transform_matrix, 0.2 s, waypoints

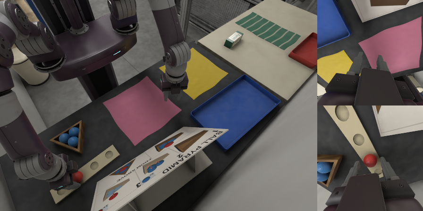R 481 -349 47, 0 0 -100, 96 -29 0, 60. L 484 123 131, 0 -1 -100, -54 -84 0, 44. Base. Camera 751 -172 698, -40 34 -85, 64 77 0
right matrix: 0.292 0.956 0.000 0.481 0.956 -0.292 0.005 -0.349 0.004 -0.002 -1.000 0.047; gripper: 0.060
left matrix: 0.840 -0.542 0.004 0.484 -0.542 -0.840 -0.006 0.123 0.007 0.003 -1.000 0.131; gripper: 0.044
base: 0.000 0.000 0.000

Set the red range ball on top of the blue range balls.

right matrix: 0.293 0.956 0.004 0.482 0.956 -0.293 0.002 -0.349 0.004 0.003 -1.000 0.035
left matrix: 0.840 -0.542 0.005 0.484 -0.542 -0.840 -0.007 0.123 0.008 0.003 -1.000 0.131
